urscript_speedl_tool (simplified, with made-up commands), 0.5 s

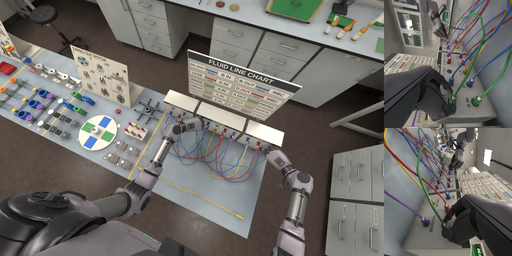R 432 804 175, 25 71 66, -81 -22 54, 1, tips 13 36 124, 21 58 125, 5 46 63, -12 44 56, -28 40 51. L 42 800 351, 30 67 68, -95 22 20, 11, tips 15 -28 124, 22 -65 125, 5 -43 74, -11 -40 66, -27 -38 59. Base. Camera 926, 0 93 36, 100 0 0

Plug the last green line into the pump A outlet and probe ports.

right: speedl(in_tool([-0.007, 0.002, 0.004, 0.00, 0.00, 0.00]), a=5)
right: rq_move(255)
right: set_thumb([0.000, 0.000, 0.000])
right: set_index([0.000, 0.000, 0.000])
right: set_middle([0.000, 0.000, 0.000])
right: set_ring([0.000, 0.000, 0.000])
right: set_little([0.000, 0.000, 0.000])
left: speedl(in_tool([0.000, 0.000, 0.000, 0.00, 0.00, 0.00]), a=5)
left: rq_move(227)
left: set_thumb([0.000, 0.000, 0.000])
left: set_index([0.000, 0.000, 0.000])
left: set_middle([0.000, 0.000, 0.000])
left: set_ring([0.000, 0.000, 0.000])
left: set_little([0.000, 0.000, 0.000])
set_base([0.000, 0.000, 0.000])
